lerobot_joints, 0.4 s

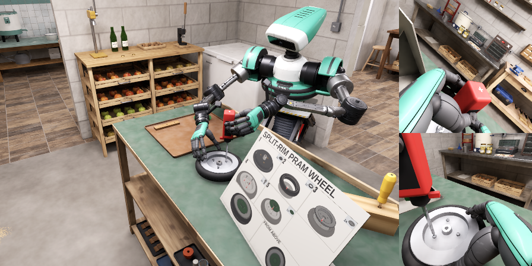R joints 66 26 -42 71 61 -46 33, 726 -74 872, 11 63 -77, 99 0 14, 96, tips 17 -12 122, 21 106 124, 4 106 125, -13 107 121, -28 104 102. L joints 88 34 -71 90 31 -37 127, 718 -4 1031, 41 -85 -33, -90 -44 0, 36, tips 15 -20 124, 21 -70 126, 4 -71 125, -12 -71 122, -28 -68 109. Torso joints 172. Base. Camera 1588 463 1523, -72 -50 -48, -57 82 0
{"right_j1.pos": 66.3, "right_j2.pos": 25.9, "right_j3.pos": -42.0, "right_j4.pos": 71.2, "right_j5.pos": 60.9, "right_j6.pos": -46.4, "right_j7.pos": 33.2, "right_grip.pos": 100, "right_thumb_x.pos": 16.9, "right_thumb_y.pos": -11.8, "right_thumb_z.pos": 121.9, "right_index_x.pos": 21.1, "right_index_y.pos": 105.7, "right_index_z.pos": 124.2, "right_middle_x.pos": 4.0, "right_middle_y.pos": 106.3, "right_middle_z.pos": 125.3, "right_ring_x.pos": -12.5, "right_ring_y.pos": 107.0, "right_ring_z.pos": 121.4, "right_little_x.pos": -28.1, "right_little_y.pos": 104.4, "right_little_z.pos": 102.2, "left_j1.pos": 88.3, "left_j2.pos": 34.0, "left_j3.pos": -71.3, "left_j4.pos": 89.9, "left_j5.pos": 30.7, "left_j6.pos": -37.3, "left_j7.pos": 126.5, "left_grip.pos": 37, "left_thumb_x.pos": 14.9, "left_thumb_y.pos": -19.6, "left_thumb_z.pos": 124.4, "left_index_x.pos": 20.8, "left_index_y.pos": -70.0, "left_index_z.pos": 125.5, "left_middle_x.pos": 3.7, "left_middle_y.pos": -70.5, "left_middle_z.pos": 125.2, "left_ring_x.pos": -12.1, "left_ring_y.pos": -70.7, "left_ring_z.pos": 121.6, "left_little_x.pos": -27.7, "left_little_y.pos": -67.8, "left_little_z.pos": 109.5, "t1.pos": 171.8, "forward.pos": 0.0, "left.pos": 0.0, "turn_left.pos": 0.0}

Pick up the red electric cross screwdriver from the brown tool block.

{"right_j1.pos": 66.1, "right_j2.pos": 25.6, "right_j3.pos": -42.2, "right_j4.pos": 70.2, "right_j5.pos": 61.0, "right_j6.pos": -46.2, "right_j7.pos": 32.9, "right_grip.pos": 92, "right_thumb_x.pos": 11.7, "right_thumb_y.pos": -7.2, "right_thumb_z.pos": 122.3, "right_index_x.pos": 21.1, "right_index_y.pos": 105.6, "right_index_z.pos": 124.3, "right_middle_x.pos": 3.9, "right_middle_y.pos": 106.3, "right_middle_z.pos": 125.3, "right_ring_x.pos": -15.4, "right_ring_y.pos": 98.8, "right_ring_z.pos": 123.3, "right_little_x.pos": -28.1, "right_little_y.pos": 104.3, "right_little_z.pos": 102.2, "left_j1.pos": 88.4, "left_j2.pos": 33.8, "left_j3.pos": -71.4, "left_j4.pos": 89.6, "left_j5.pos": 31.0, "left_j6.pos": -37.1, "left_j7.pos": 126.3, "left_grip.pos": 22, "left_thumb_x.pos": 17.7, "left_thumb_y.pos": -60.5, "left_thumb_z.pos": 109.3, "left_index_x.pos": 19.9, "left_index_y.pos": -48.8, "left_index_z.pos": 118.6, "left_middle_x.pos": 4.9, "left_middle_y.pos": -58.0, "left_middle_z.pos": 121.1, "left_ring_x.pos": -11.4, "left_ring_y.pos": -65.1, "left_ring_z.pos": 120.7, "left_little_x.pos": -27.8, "left_little_y.pos": -65.8, "left_little_z.pos": 108.5, "t1.pos": 171.5, "forward.pos": 0.0, "left.pos": 0.0, "turn_left.pos": 0.0}
